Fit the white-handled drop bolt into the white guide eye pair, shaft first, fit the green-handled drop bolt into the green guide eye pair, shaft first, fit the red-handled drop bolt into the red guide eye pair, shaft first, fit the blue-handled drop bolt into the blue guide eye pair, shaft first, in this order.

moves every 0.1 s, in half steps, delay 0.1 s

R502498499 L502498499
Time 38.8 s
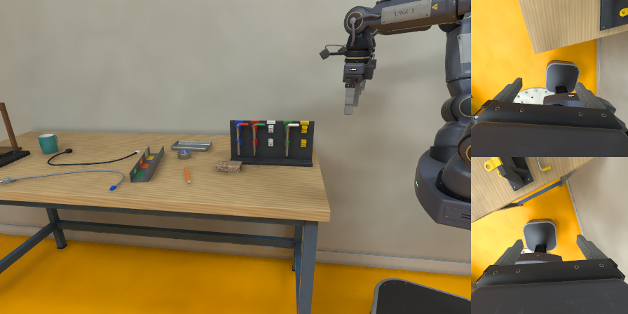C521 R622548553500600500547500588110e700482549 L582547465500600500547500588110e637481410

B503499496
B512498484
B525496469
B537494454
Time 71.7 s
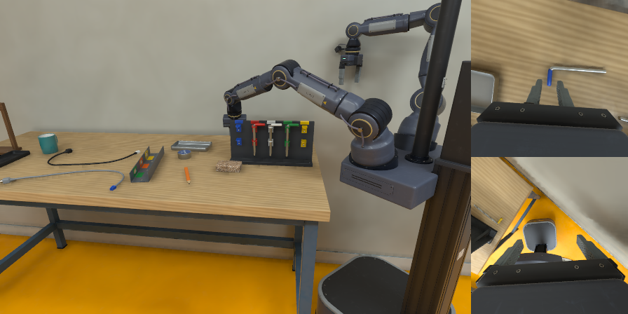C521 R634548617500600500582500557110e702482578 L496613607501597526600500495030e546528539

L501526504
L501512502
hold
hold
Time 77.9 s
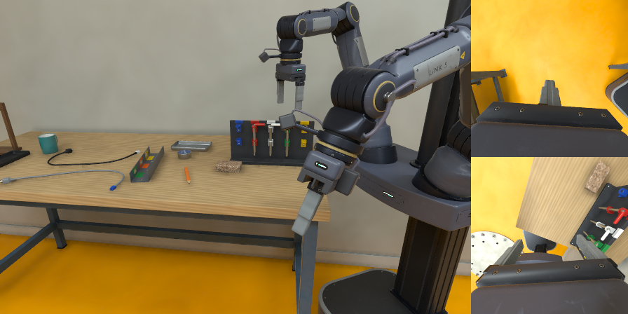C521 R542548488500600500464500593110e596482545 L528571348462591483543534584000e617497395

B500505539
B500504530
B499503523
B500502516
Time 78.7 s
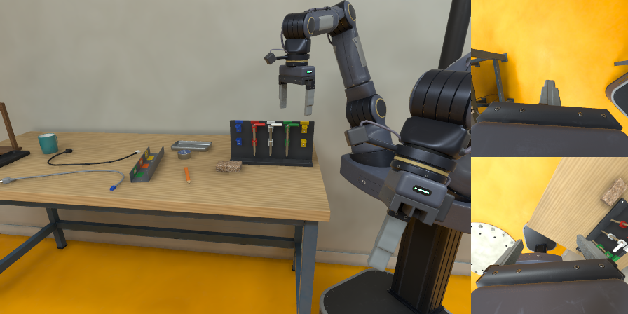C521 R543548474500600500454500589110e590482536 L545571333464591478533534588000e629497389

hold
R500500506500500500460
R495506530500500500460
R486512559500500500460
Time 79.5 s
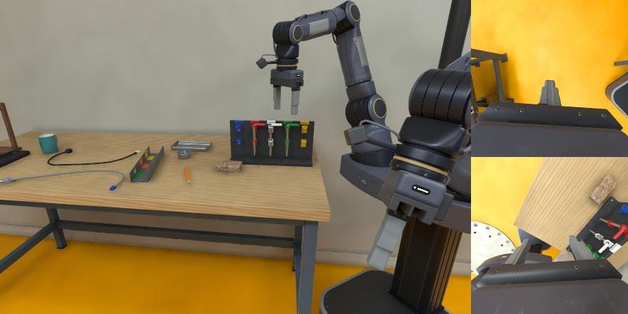C521 R538553493500600500453500588073e596481543 L545571333464591478533534588000e629497389

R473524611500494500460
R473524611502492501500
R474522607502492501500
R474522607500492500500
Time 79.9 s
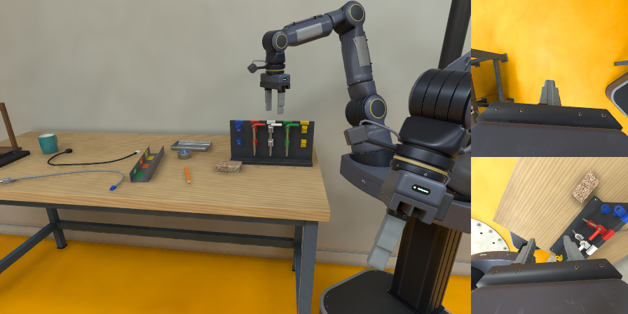C521 R532558516500600500448500585050e601481546 L545571333464591478533534588000e629497389

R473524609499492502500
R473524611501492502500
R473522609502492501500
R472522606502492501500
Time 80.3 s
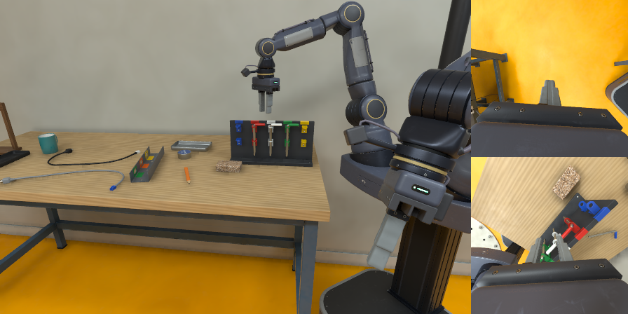C521 R525564542500600500443500582030e600482546 L545571334464591478533534588000e629497389

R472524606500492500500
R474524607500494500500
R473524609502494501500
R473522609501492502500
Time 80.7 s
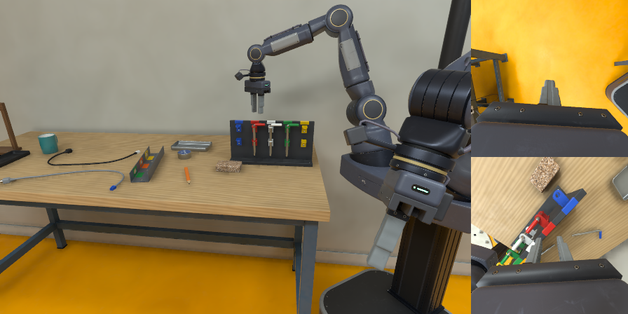C521 R519568562501600499439501579030e593483546 L545571334464591478533534588000e629497389

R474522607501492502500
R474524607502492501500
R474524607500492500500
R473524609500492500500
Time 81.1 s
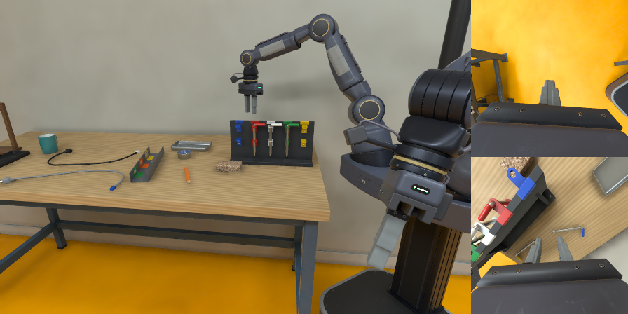C521 R513574585501600500434500575030e581489549 L545571334464591478533534588000e629497389

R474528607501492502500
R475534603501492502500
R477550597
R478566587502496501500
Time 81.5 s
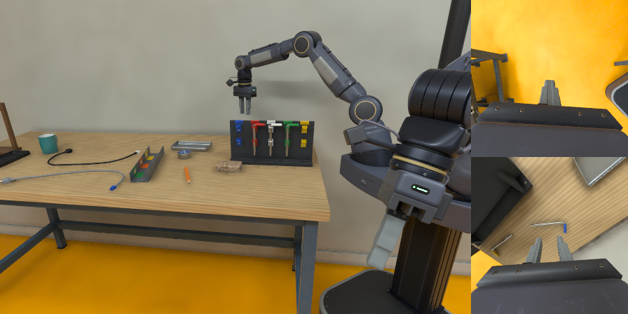C521 R507580607500600500430500572030e569502558 L545571334464591478533534588000e629497389

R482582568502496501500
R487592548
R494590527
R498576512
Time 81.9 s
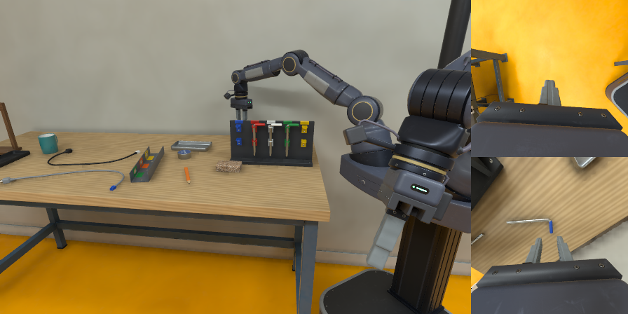C521 R504598620501600500429501570030e560519568 L545570334464591478533534588000e629497389

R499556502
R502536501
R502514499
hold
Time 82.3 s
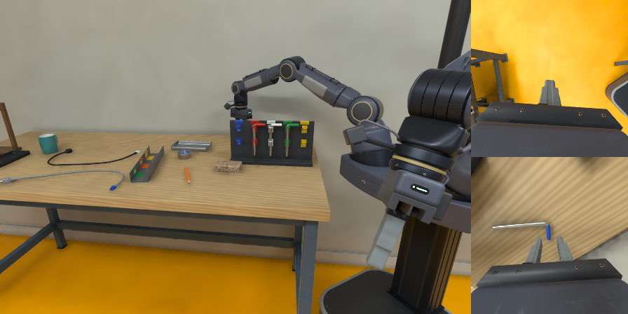C521 R503609621500600500429500570030e558525570 L545570334464591478533534588000e629497389

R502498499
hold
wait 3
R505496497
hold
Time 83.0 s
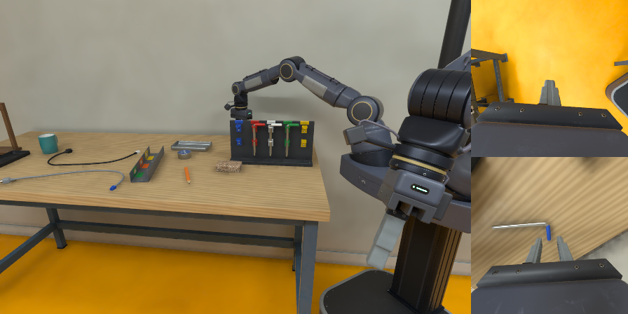C521 R504609621500600500429500570030e558525570 L545570334464591478533534588000e629497389

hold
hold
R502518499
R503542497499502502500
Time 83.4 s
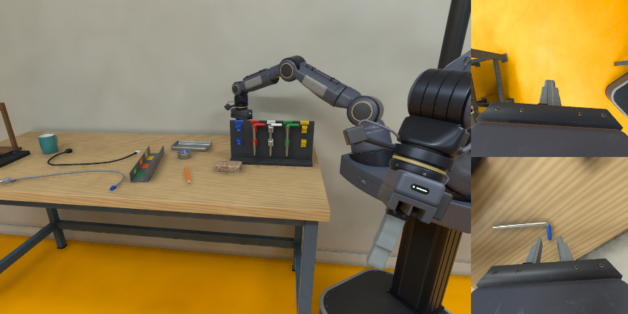C521 R504609621500600500429500570030e558525570 L545570334464591478533534588000e629497389

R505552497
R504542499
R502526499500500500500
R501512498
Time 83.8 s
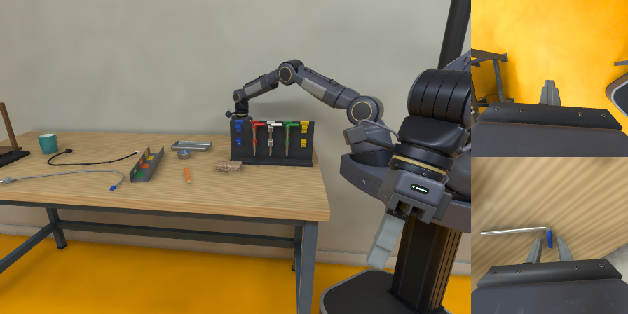C521 R504620621500600500430500571030e556529571 L545570334464591478533534588000e629497389

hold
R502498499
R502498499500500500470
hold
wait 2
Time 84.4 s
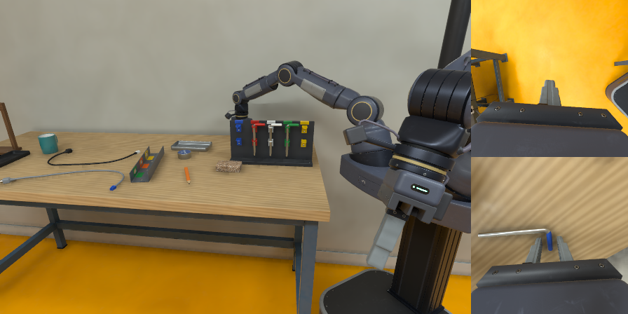C521 R504620621500600500430500571030e556530571 L545570334464591478533534588000e629497389

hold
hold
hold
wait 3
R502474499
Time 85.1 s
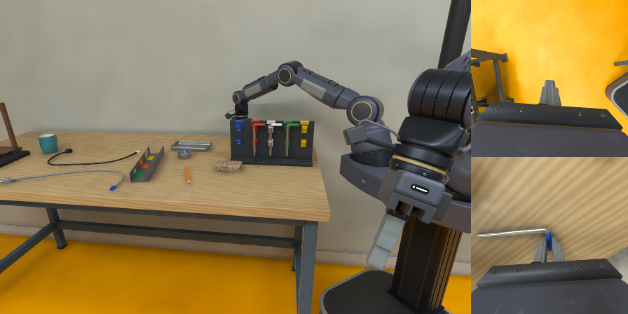C521 R504620621500600500430500571010e556530571 L545570334464591478533534588000e629497389

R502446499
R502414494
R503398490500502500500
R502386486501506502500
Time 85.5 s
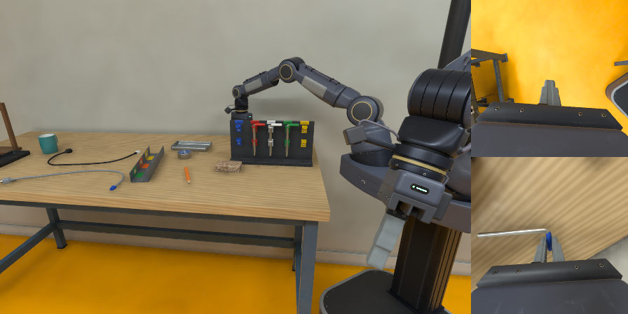C521 R504611620500600500429500571010e558525570 L545570334464591478533534588000e629497389

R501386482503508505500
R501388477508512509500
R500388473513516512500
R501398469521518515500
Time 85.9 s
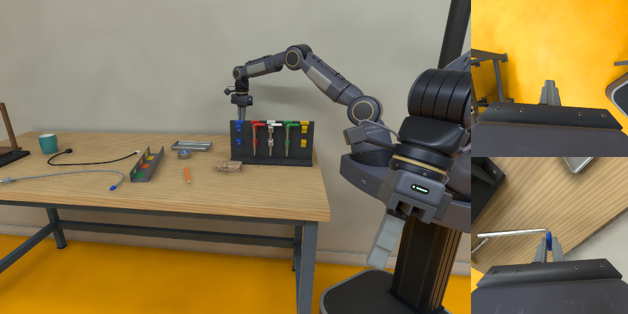C521 R504588617496600503434495575010e563511564 L545570334464591478533534588000e629497389

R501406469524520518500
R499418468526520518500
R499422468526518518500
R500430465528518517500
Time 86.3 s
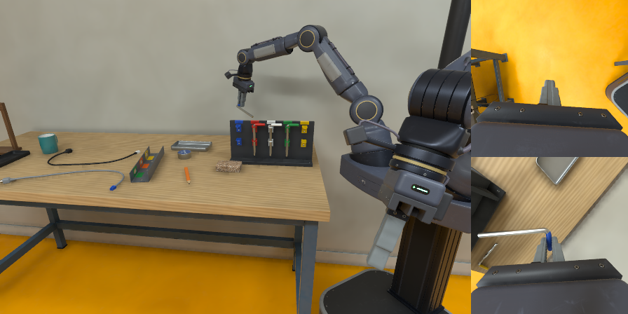C521 R503569611485597521447474581010e574495553 L545571334464591478533534588000e629497389

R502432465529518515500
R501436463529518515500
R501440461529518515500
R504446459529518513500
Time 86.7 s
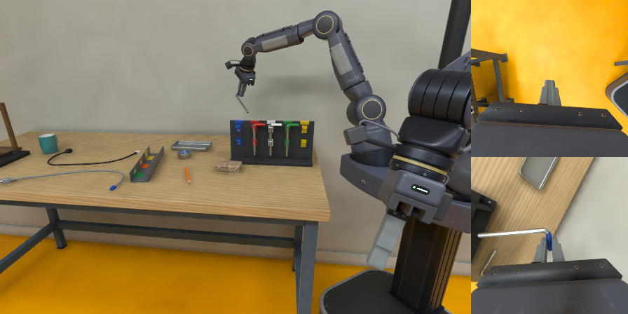C521 R503554603479588543462452579010e585486546 L545571334464591478533534588000e629497389

R504448457532520512500
R504450457532520512500
R503454455533520510500
R505458456533520510500
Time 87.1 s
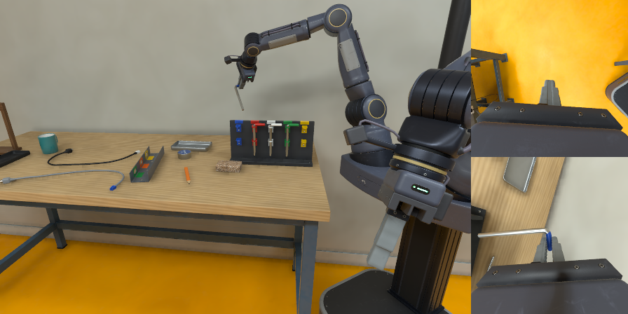C521 R503544594478574564477432570010e591483543 L545571334464591478533534588000e628497389

R506462454533518508500
R505466456533518508500
R506470454534520506500
R506474454534520504500
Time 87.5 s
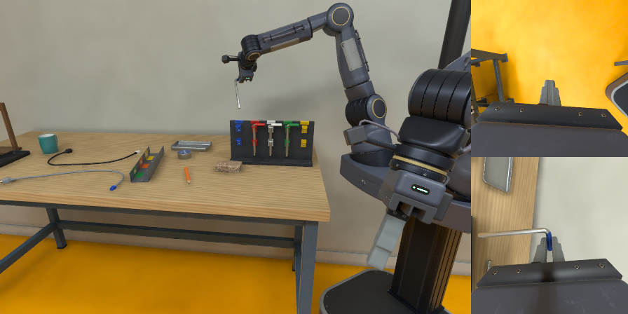C521 R504536585484555582490416554010e589483538 L545571334464591478533534588000e629497389

R508478452534520504500
R508482454533518502500
R508486454533518502500
R508490454534518500500
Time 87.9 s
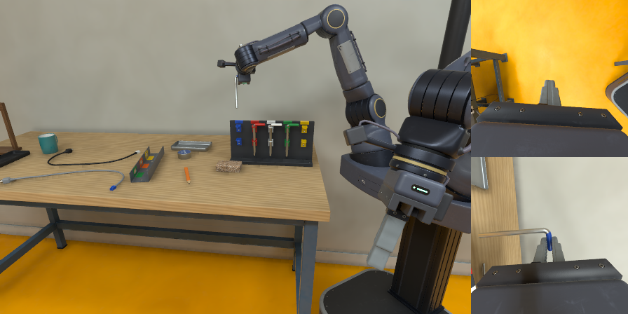C521 R505532575495533594498405533010e581485529 L545571333464591478533534588000e629497389

R509494450534518500500
R509504442532518497500
R507516435530516499500
R505532437519510499500e460538432
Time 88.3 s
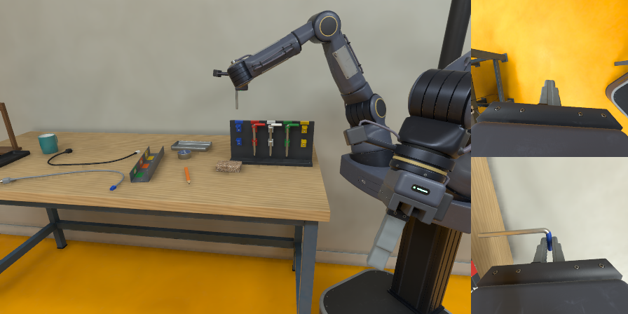C521 R506531564508509599501400509010e571490517 L545571334464591478533534588000e629497389

R505542447e476530434
R504538466e485522454
R504528480500500500500
R502516494
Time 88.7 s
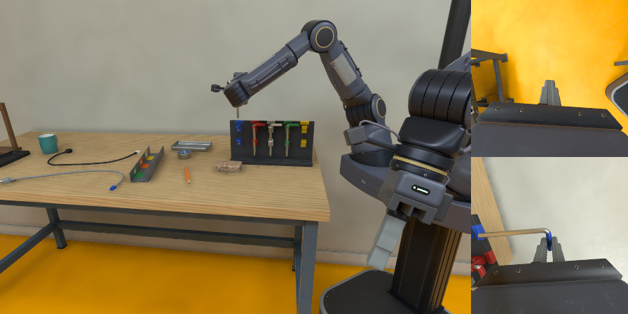C521 R506538552512500599500400500010e565496505 L545571333464591478533534588000e629496390

hold
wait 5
R501498502
hold
hold
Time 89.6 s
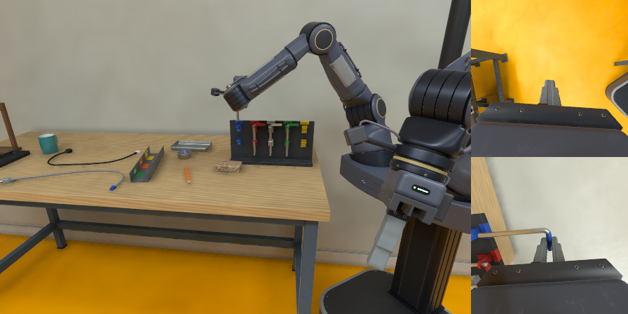C521 R506540552512500599500400500010e564497504 L545571333464591478533534588000e629497390

hold
R502514501
R502526501
R502526501
R501518502
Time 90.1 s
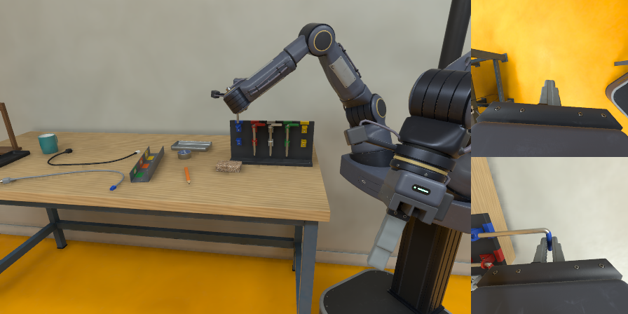C521 R506544552512500599500400500010e563499503 L545571333464591478533534588000e629497389

R502512501
R502510501
hold
hold
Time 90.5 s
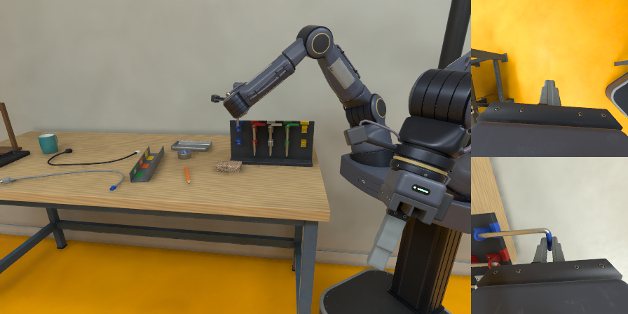C521 R506547552512500599500400500010e562500503 L545571333464591478533534588000e629497390

hold
R502516501
R502536501
R502552501
